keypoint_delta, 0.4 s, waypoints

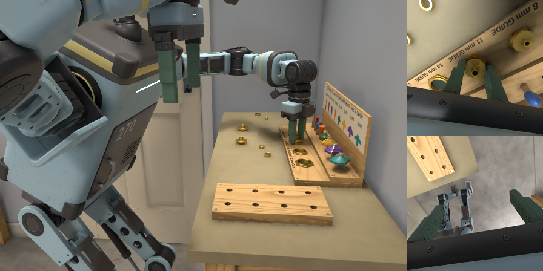R -36 95 501, 0 100 -1, -25 -1 -97, 110. L 287 358 963, 0 100 0, 80 0 60, 32. Base. Camera 396, -1 33 94, 100 4 0

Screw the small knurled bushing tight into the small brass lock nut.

R500500500 L500501500512499509488499490 B500500500
